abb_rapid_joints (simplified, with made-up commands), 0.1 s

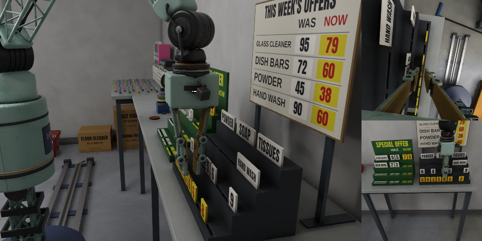R joints 46 47 94 0 39 -135, 610 -601 929, 0 0 -100, -100 1 0, 20. Torso joints 166. Camera 430 -1290 1245, 21 94 -26, 98 -22 0
MoveAbsJ [46.0,46.9,94.1,0.0,39.0,-135.4], v10, fine, tool0;
g_MoveTo 20.0;
Set_torso [165.8];

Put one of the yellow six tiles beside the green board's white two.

MoveAbsJ [45.9,47.3,94.4,-0.2,38.2,-135.1], v20, fine, tool0;
